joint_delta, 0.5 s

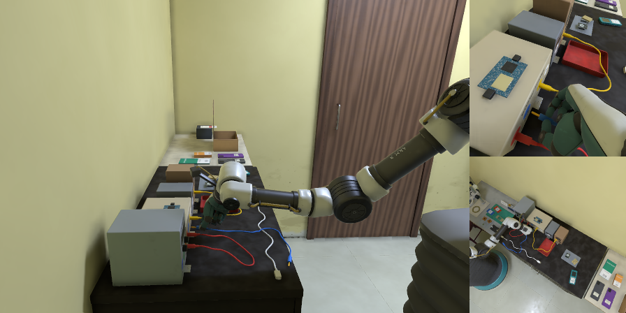R joints 30 21 66 -5 -78 100, 563 -482 35, 42 19 -89, -12 -96 -26, 0, tips 18 35 106, 19 55 108, 6 45 65, -10 42 58, -22 41 52. Torso joints 457. Base. Camera 624 378 538, -18 -94 -30, -98 18 1

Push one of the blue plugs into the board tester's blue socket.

R536496454500490452500t501503499i501497498m500500501r500500500l500500500 B500500500
